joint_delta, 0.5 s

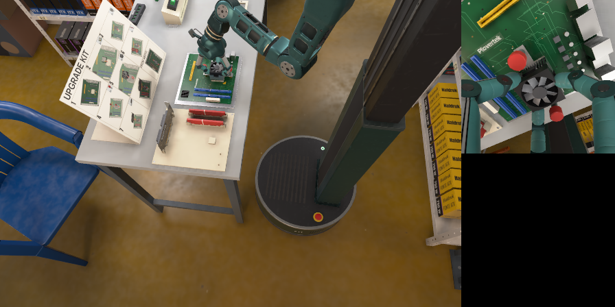R joints 31 6 101 34 -85 122, 421 -136 62, -1 -1 -100, -86 -51 1, 51, tips 0 -34 151, 28 16 151, -30 18 151. Torso joints 823. Base. Camera 158 593 968, 15 -39 -91, -98 -18 -9

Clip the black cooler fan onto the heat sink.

R500500501500499501502t500498500i502500501m498500501 B500500500
